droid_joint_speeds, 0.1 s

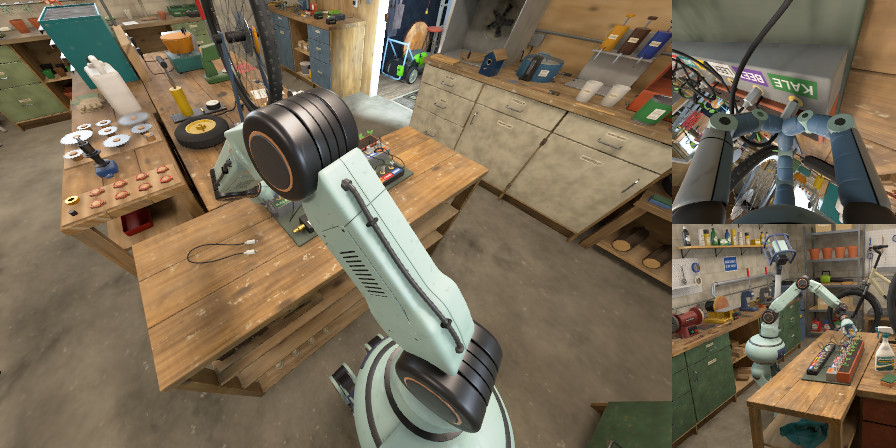R joints -13 34 91 -65 46 5, 621 -11 974, 43 -54 -72, 62 76 -20, 0, tips 0 -9 133, 5 3 130, -8 6 134. Torso joints 268. Base. Camera 31 165 1511, 50 -37 -78, -60 -80 0

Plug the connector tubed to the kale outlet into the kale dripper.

[-0.03, 0.06, 0.10, -0.32, -0.03, 0.40, 1.00, 0.000, 0.000, 0.000, 0.000, 0.000, 0.000, 0.000, 0.000, 0.000, 0.000, 0.000, 0.000, 0.00]
